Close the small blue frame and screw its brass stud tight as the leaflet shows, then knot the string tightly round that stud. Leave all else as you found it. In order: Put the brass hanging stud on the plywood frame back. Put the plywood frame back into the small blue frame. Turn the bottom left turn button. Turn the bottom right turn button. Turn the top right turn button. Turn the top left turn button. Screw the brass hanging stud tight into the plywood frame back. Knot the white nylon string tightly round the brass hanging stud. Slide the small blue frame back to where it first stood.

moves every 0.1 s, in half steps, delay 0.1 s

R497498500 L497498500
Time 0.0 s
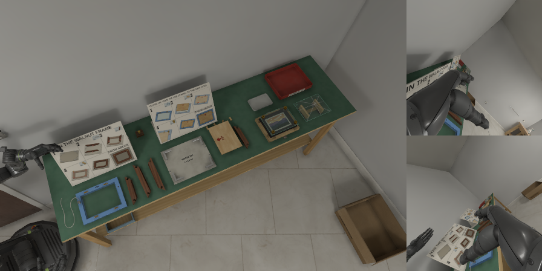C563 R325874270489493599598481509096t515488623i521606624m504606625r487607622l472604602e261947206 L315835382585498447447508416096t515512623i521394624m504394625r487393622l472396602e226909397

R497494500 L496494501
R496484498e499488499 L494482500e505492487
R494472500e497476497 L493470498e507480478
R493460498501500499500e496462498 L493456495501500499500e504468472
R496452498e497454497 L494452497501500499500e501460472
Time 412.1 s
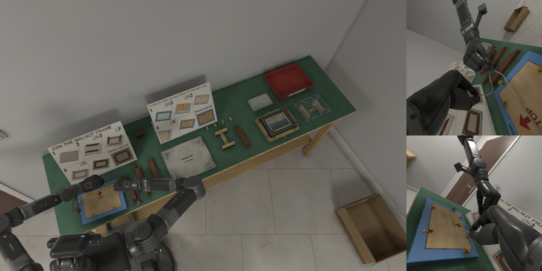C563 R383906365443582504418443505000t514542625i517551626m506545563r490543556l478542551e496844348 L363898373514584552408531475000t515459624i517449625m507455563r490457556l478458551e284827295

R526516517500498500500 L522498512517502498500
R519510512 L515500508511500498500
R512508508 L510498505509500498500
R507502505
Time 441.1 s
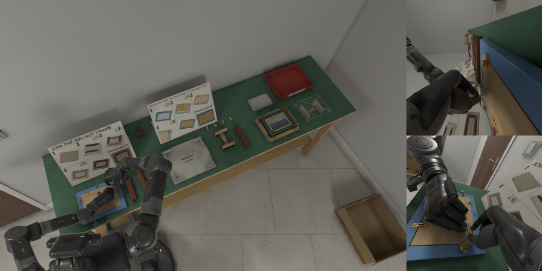C563 R369918375485595472401485500000t515535624i516558625m506544574r490540566l478539560e453826369 L368920368492554584404518480000t515459624i517449625m507455563r490457556l478458551e289860288

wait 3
R500500497
hold
R499504496
R499506496
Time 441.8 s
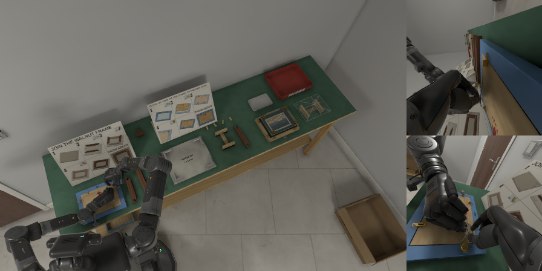C563 R369919375485595472401485500000t515535624i516558625m506544574r490540566l478539560e453826369 L368920368492554584404518480000t515459624i517449625m507455563r490457556l478458551e289860288

R500510494
R500510494
R500510494
R499508496
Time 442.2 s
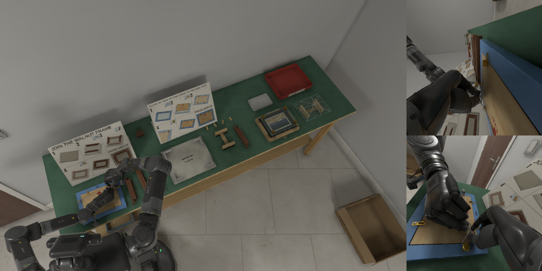C563 R369921375485595472401485500000t515535624i516558625m506544574r490540566l478539560e453828369 L368920368492554584404518480000t515459624i517449625m507455563r490457556l478458551e289860288

R499506499
R499504499
R500502497
R500502497
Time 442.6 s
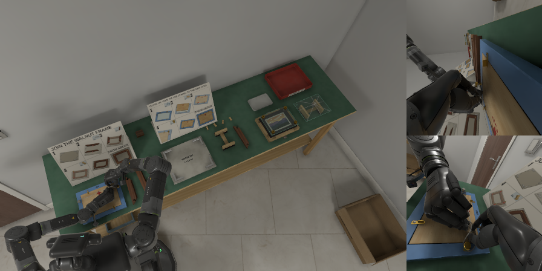C563 R369922375485595472401485500000t515535624i516558625m506544574r490540566l478539560e452829369 L368920368492554584404518480000t515459624i517449625m507455563r490457556l478458551e289860288

hold
hold
Rt500499500
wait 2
Rt500499501
R499500496t500501500i500498500
Rt500504500i501496500
R499498496t500505500i501495500
R500498497i501495500
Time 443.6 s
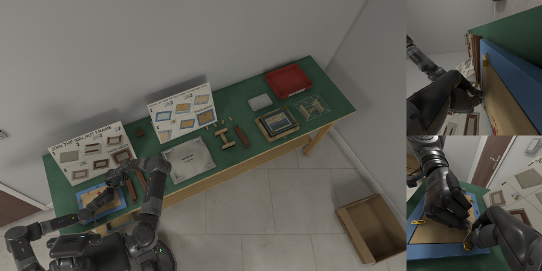C563 R369923375485595472401485500000t515538624i516555625m506544574r490540566l478539560e452829369 L368920368492554584404518480000t515459624i517449625m507455563r490457556l478458551e289860288

Rt499504500i500495499
Rt500505500i501495499
Rt500506500i501495499
Rt500506500
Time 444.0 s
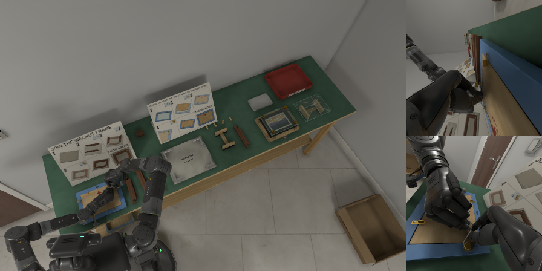C563 R369922374485595472401485500000t515541625i517553626m506544574r490540566l478539560e452829369 L368920368492554584404518480000t515459624i517449625m507455563r490457556l478458551e289860288

Rt500505499i500497499
Rt500509497i501491497m500500499r500500499l501500499
Rt501514495i502486495m500500497r500500497l501500497
Rt501516494i502485494
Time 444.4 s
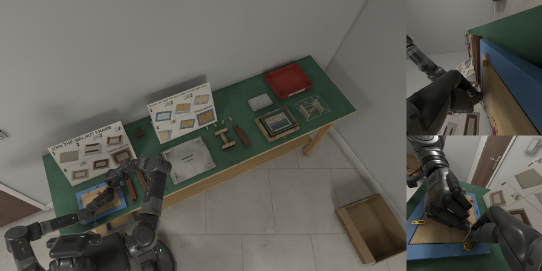C563 R369922375485595472401485500000t515542626i517551626m506544572r490540564l479539558e452829369 L368920368492554584404518480000t515459624i517449625m507455563r490457556l478458551e289860288

Rm500500497r500500497l501500497
Rm500500497r500500497
Rm500500497r500500497l500500498
Rm500500497r500500497l500500498
Rm500500497r500500497l500500498
Rm500500497l500501498
Rm500500497r500501498l500501498
Rm500500497
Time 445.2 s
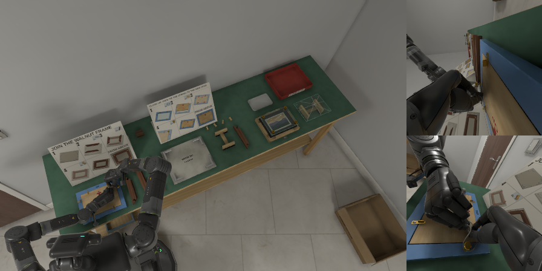C563 R369922375485595472401485500000t515542625i517551626m506544566r491540559l479540553e452829369 L368920368492554584404518480000t515459624i517449625m507455563r490457556l478458551e289860288

Rm500501498r499501498l500501499
Rl500501499
R500498497503500500500m500501499r499501499
R500498497504498502500r500502499l500501499
R500496497508498503500
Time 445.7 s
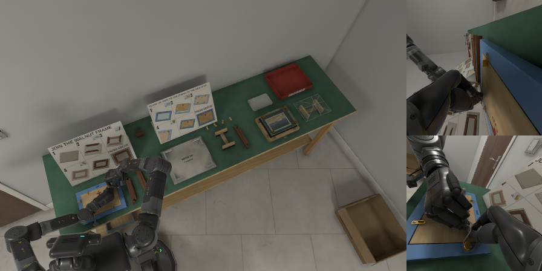C563 R369922374485595473401485500000t515542625i517551626m506545563r490541556l478541551e452829369 L368920368492554584404518480000t515459624i517449625m507455563r490457556l478458551e289860288

R500494497511496503500
R500492497515496505500t501512496i502489496
R500492497518494505500t500509497i501492497m500499501r500500501l501499501
R500492497520494507500m500499503r500499502l501499502
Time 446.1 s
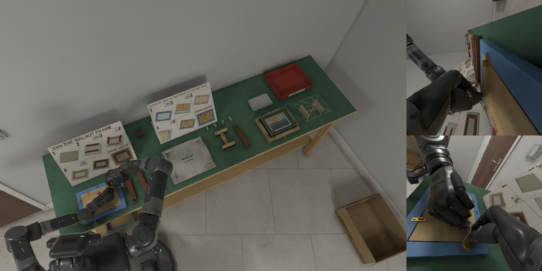C563 R369922375483597480402482496000t515542625i517551626m506545563r490543556l478542551e455829369 L368920368492554584404518480000t515459624i517449625m507455563r490457556l478458551e289860288

R500492497518494505500r500499502
R502494496515496505500m500500502r500499502l500500502
R500494497511498503500
R500496497507498502500m500500501
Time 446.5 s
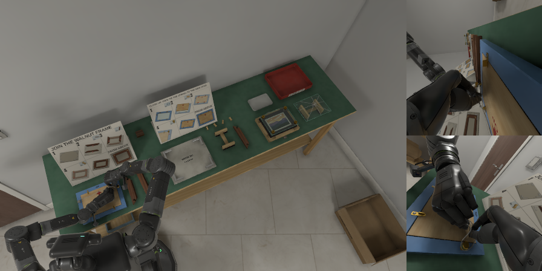C563 R369921375481598490402480491000t515542625i517552626m506544565r490542558l479541553e457828368 L368920368492554584404518480000t515459624i517449625m507455563r490457556l478458551e289860288

hold
Rl501499500
hold
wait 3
R500498500
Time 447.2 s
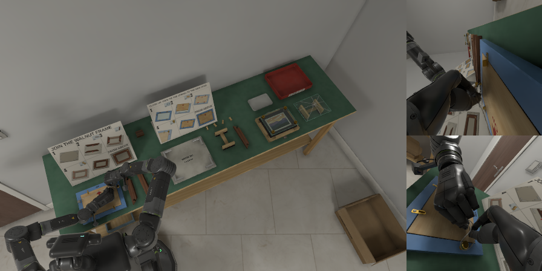C563 R369921375480598493403480490000t515542625i517552626m506544566r490541559l479540554e458828368 L368920368492554584404518480000t515459624i517449625m507455563r490457556l478458551e289860288

hold
R500496503
R500496503
R501496504
R500496503
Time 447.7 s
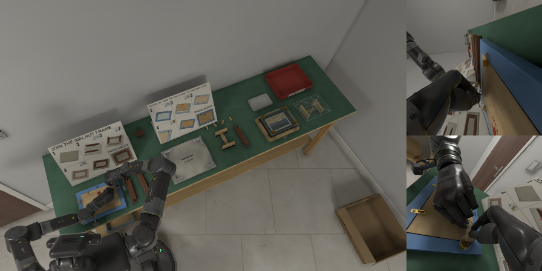C563 R369921376480598493403480489000t515542625i516552626m506544566r490541559l479540554e458828368 L368920368492554584404518480000t515459624i517449625m507455563r490457556l478458551e289860288

R500496503t501509497i502491497
Rt501511497i502489496
Rt501512497i502488496m500500499r500501499l500501499
Rt501513496i502487495m500500498r500501498
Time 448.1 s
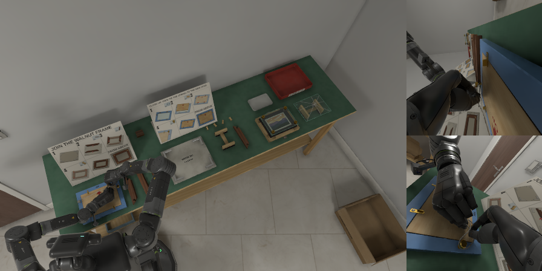C563 R369920376480598493403480489000t515542625i517552626m506544566r490541559l479540554e458828368 L368920368492554584404518480000t515459624i517449625m507455563r490457556l478458551e289860288

Rt501514495i502485494m500500497l500501498
Rt501515495i502484494r499501498
Rm500501499
Rm500501499
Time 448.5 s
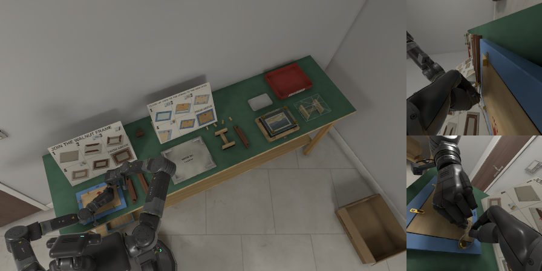C563 R369920376480598493403480489000t515543625i516552626m506544564r490543557l478541552e458828368 L368920368492554584404518480000t515459624i517449625m507455563r490457556l478458551e289860288

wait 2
Lt501490496i501511496m500500501l500500501
Lt501497498i500503498m500501505r500502504l501501503
Lt501506500i499493500m500499507r500503508l501502507
Lt501509501i499489501m500501509r500501505l500501504
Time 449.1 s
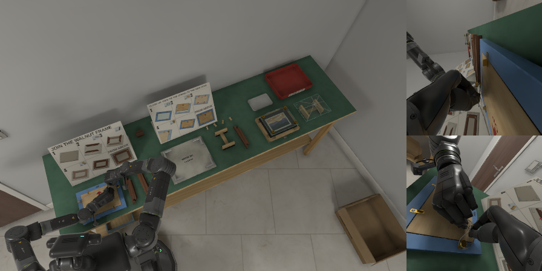C563 R369920376480598492403480489000t515542626i517551626m506545563r489543556l478542551e458828368 L368920368492554584404518480000t514459624i517448625m507456566r490459559l479459553e289860288

Lt501509501i499490500m500502505r500500502
Rt501512496i502489496 Lt500505500i500495500m500501504r500500502l500500502
Rt501509497i502491497m500499501 Lt500501500i500499500r500501503l500500502
Rm500499502r500499501l500500501 Lr500500502
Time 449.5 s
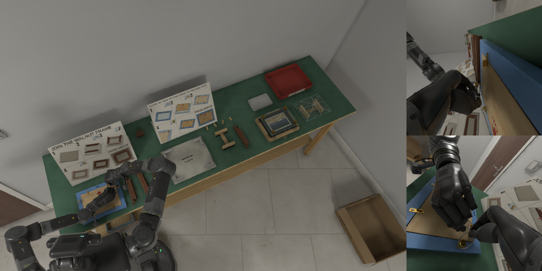C563 R369920376480598493403480490000t515541626i517551625m506545563r489543556l478542551e458828368 L368920368492554584404518480006t515468624i516438626m507457574r490460564l478460558e289860288

R499498496t500511497i501491497m500499503r500499502l501499502 Lr500500502l500500501
R500498494t500511497
R499498493m500500502r500500502 L500496497
L499494493
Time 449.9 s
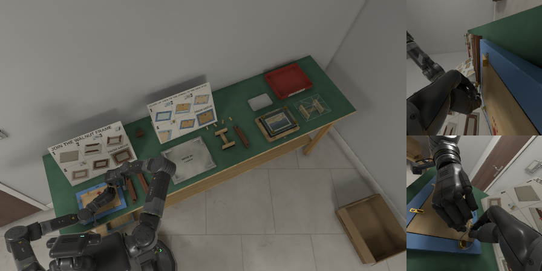C563 R369920376480598493403480490000t515541626i517551625m506544566r490542559l479541553e458828368 L368920368492554584404518480005t515468625i516438626m507457574r490460566l478460559e289860288

R499496496 L499490484l501501501
L500486476499500501500
R499496496500502500500 L499484469496504504500
R500496497501502499500 L492486464490510507500
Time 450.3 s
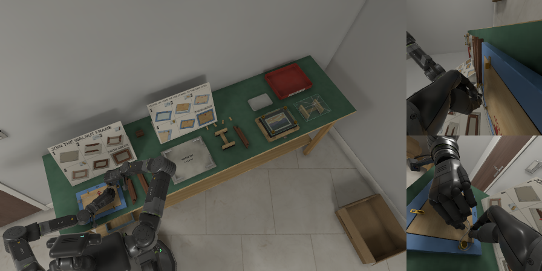C563 R369920376480598493403480490000t515541626i517551625m506544567r490542559l479541553e458828368 L368918365492554583404517480005t515468625i516438626m507457574r490460566l479461560e288858288

R500494497503504497500 L486492464484516509500
R500492497504506496500 L483496467478520512500
R502492493506510495500 L482500468475522512500
R502490493507514493500 L482502468474522513500
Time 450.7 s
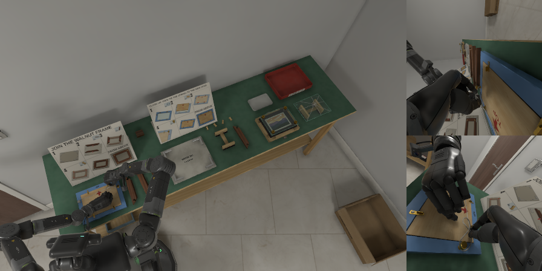C563 R369920376482598495402482493000t515541626i517551625m506544567r490542559l479541553e458826368 L366917358497563578401509489005t515468625i516438626m507457574r490460566l479461560e284848289

R505492487506516495500 L483504472477518510500
R506494483503520494500 L487506480481514509500
R509498478502522496500 L492510486487510507500
R510500475502524496500 L496514493490506504500
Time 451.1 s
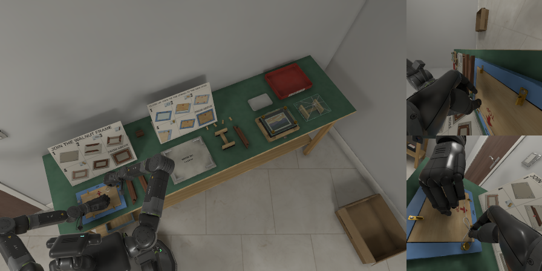C563 R370919374486599500401486504000t515541626i517551625m506544567r490542559l479541553e457821369 L363919353501573568400501500005t515468625i516438626m507457574r490460566l479461560e284836293

R511502474502524496500 L497516494
R511504474499522496500 L500516497
R512504475499520496500t501512496i502490496 L500516497497500500500
R514504479499518496500t501511497i502491497 L500514500
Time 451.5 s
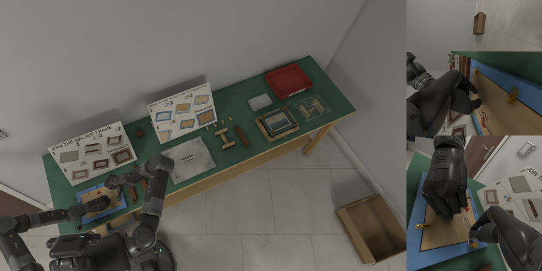C563 R372919369488599502403488519000t515541626i517551625m506544567r490542559l479541553e457819368 L363923353501576565400500502005t515468625i516438626m507457574r490460566l479461560e285835295

R519504485499516493500 L500512497
R524504491498514491500e507494499 L499514499499500501500
R530502497498512489500e511494498 L499516499
R534502504498512489500e516496496
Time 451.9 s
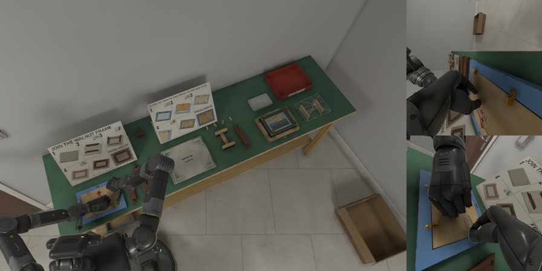C563 R377921366494600502405494530000t515542626i518551626m506544567r490542559l479541553e458819368 L363923353502576565400500502005t514468625i515439625m507457574r490460566l479461560e285836295

R535502509498508489500e513488496 Li500499500
R534502510495504488500e506480497
R531498513495498488500e500474497 Lt502499499
R528494518496492487500e497472497
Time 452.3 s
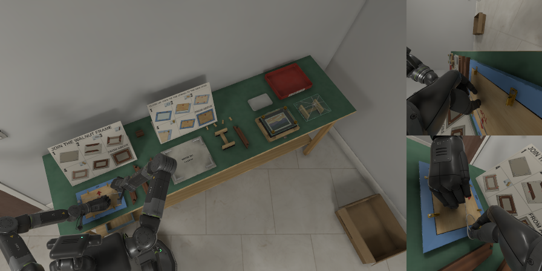C563 R384921368502600499406502534000t515542626i518551626m506544567r490542559l479541553e460815368 L363923353502576565400500502005t514468624i516440625m507457575r490460566l479461560e285836295

R529496520496488487500e507482496
R530494521498488489500e517490495
R533496524498488491500e524496494 Lt501495499i500503499m500500499r500500499l500500499
R537498526499486493500e529498493 Lt501491498i501507498m500500497r500500497l500500497
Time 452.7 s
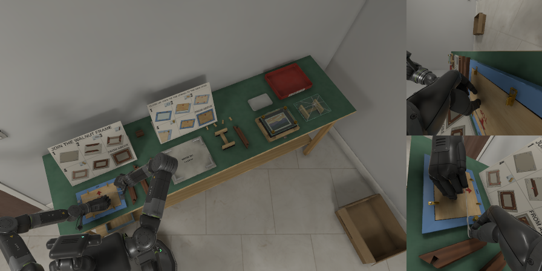C563 R389920371508600498404509527000t515542626i518552626m506544567r490542559l479541553e461813367 L363923353502576565400501503004t514467624i516440625m507457575r490460566l479461560e285837295

R541500530499486493500t500510497i501488496e529500493 Lt502490497i502509497l501500497
R545502529499486493500t500510497i501485495m500500499r500500499e529500493 Lm500500497r500500497
R544504527499488493500t500510496i502483494m500500498r500500498l500501499e529504493 Lm500500497r500500497l501499497
R539504521500488494500t501512496i503482494m500500497r500501498l500501498e536516492 Lt500499500i501507498m500500497r500500497
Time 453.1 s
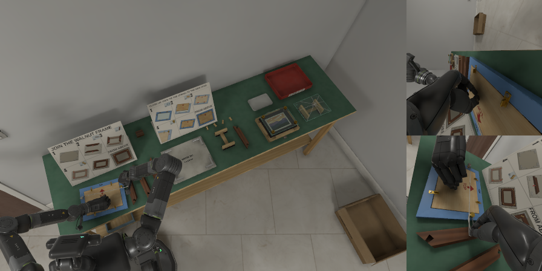C563 R396920377512599498402512518000t515545625i516555626m506544566r490542559l479541553e466813366 L363924353502576565400501502000t516457621i516442624m507456571r490460563l479461556e285837295

R532502520499490493500t501514495i503481493r500501498e536524492 Lm500500497r500500497l500500498
R526504514499490493500m500501498e529522493 Lm500500497r500500497l500500498
R524506511499492493500e520524495 Lt499510503i499494502m499500506r500500505l500501504
R521506508i490485494r500500499e521518494 Li499494502
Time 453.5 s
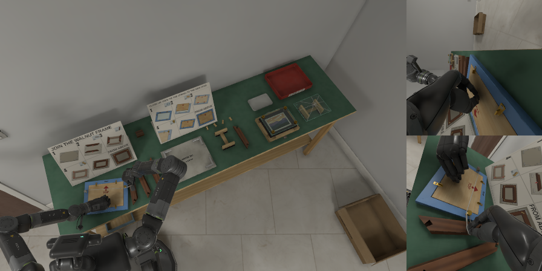C563 R400921380515599498402516512000t519548624i529552626m506545563r490543557l478541552e472816364 L363924353502576565400501502000t516457621i516442624m507456567r490460559l479460553e285837295

R518504508l500500499e513514496 Li499495502r499499504
R513506505500498497500i495483493e509510498 Li500500501r500500502l500500502
Li500502500r500500501
Ri500482493 Lt500501501i501504500l500500501
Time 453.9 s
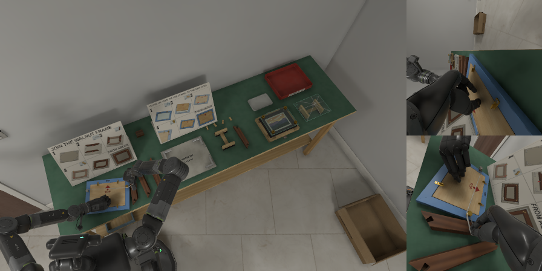C563 R402921381517599498402517510000t513549624i522553626m506546562r490543556l478541551e474819364 L363923353502575566400501502006t515467624i515434627m506456574r490460565l479461559e285837295

Lt500501501i501505499
Ri493486494 Li501506499
Lt501501500
Li501507498
R507500502 Lt501501500i501508498
R506500500e509510498
